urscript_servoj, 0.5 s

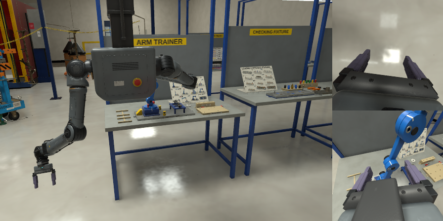R joints 50 48 -58 121 12 -89 51, 611 -253 1150, 87 -33 -37, -28 -94 20, 94. L joints -17 4 43 74 4 -84 -54, 71 531 596, -42 -3 -91, 9 99 -8, 94. Torso joints 450. Base. Camera -1276 101 1456, 92 -24 -31, -26 -97 -2
servoj([0.8721, 0.8358, -1.0187, 2.1056, 0.2145, -1.5553, 0.8937]) # right
rq_move(0) # right
servoj([-0.3041, 0.0776, 0.7484, 1.2860, 0.0737, -1.4602, -0.9420]) # left
rq_move(0) # left
set_torso([0.450])
set_base([0.000, 0.000, 0.0000])

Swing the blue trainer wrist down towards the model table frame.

servoj([0.8324, 0.7977, -0.9321, 2.0965, 0.2221, -1.5108, 0.8375]) # right
servoj([-0.3049, 0.0767, 0.7487, 1.2868, 0.0735, -1.4602, -0.9423]) # left
